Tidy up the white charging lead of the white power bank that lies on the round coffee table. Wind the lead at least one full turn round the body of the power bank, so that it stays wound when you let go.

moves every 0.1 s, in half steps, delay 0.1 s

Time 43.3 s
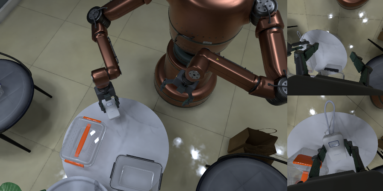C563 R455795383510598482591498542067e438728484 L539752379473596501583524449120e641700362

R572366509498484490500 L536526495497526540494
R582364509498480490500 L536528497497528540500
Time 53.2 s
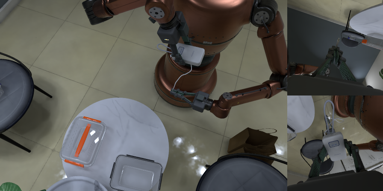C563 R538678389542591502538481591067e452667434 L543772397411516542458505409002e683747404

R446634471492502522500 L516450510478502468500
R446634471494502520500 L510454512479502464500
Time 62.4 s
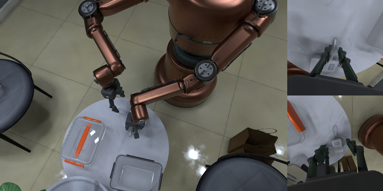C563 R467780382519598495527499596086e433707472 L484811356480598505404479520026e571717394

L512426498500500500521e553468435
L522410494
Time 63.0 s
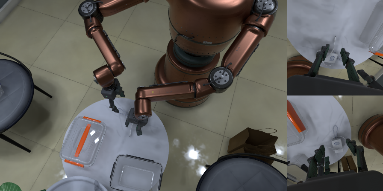C563 R467780382519598495527499596086e433707472 L488792354480598505404479519052e585710379

L522440494
L514462496
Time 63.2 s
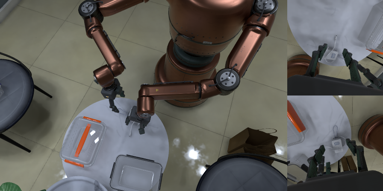C563 R467780382519598495527499596086e433707472 L491786354480598505404479519070e589707375

hold
hold
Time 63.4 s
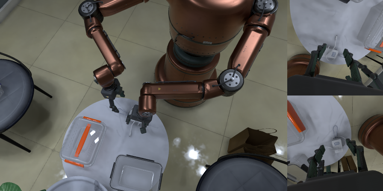C563 R467780382519598495527499596086e433707472 L492782353480598505404479519070e591705374

hold
hold
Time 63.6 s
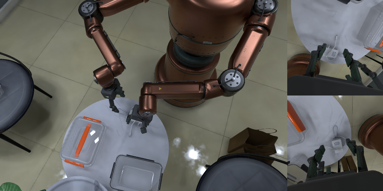C563 R467780382519598495527499596086e433707472 L492781353480598505404479519070e591705373

hold
hold
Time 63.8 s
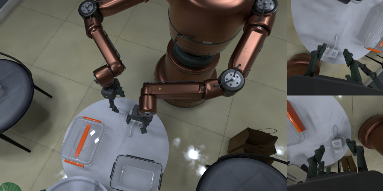C563 R467780382519598495527499596086e433707472 L492781353480598505404479519070e591705373

hold
hold
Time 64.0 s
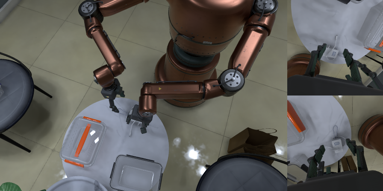C563 R467780382519598495527499596086e433707472 L492781353480598505404479519070e591705374

hold
hold
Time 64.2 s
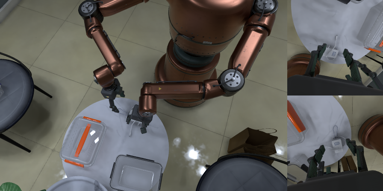C563 R467780382519598495527499596086e433707472 L492781353480598505404479519070e591705374

done
